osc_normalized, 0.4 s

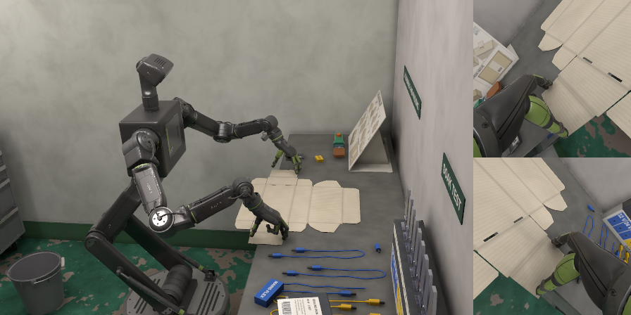R 520 -287 23, -13 -1 -99, 97 22 -13, 96, tips 15 -12 123, 24 105 125, 6 103 126, -10 40 66, -21 39 60. L 519 275 24, -14 1 -99, -97 21 14, 96, tips 15 12 123, 24 -106 124, 6 -105 126, -9 -40 67, -21 -39 60. Base. Camera 780 -1769 992, -21 89 -40, 98 20 -7

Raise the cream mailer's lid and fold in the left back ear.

[-0.068, 0.245, 0.179, 0.033, -0.054, 0.148, -1.00, 0.000, 0.000, 0.000, -0.003, -0.014, 0.009, 0.006, 0.043, -0.008, 0.000, 0.000, 0.000, 0.000, 0.000, 0.000, 0.146, -0.036, 0.172, -0.325, 0.105, 0.149, -1.00, 0.000, 0.000, 0.000, 0.000, 0.000, 0.000, 0.003, -0.032, -0.008, 0.000, 0.000, 0.000, 0.000, 0.000, 0.000, 0.000, 0.000, 0.000]
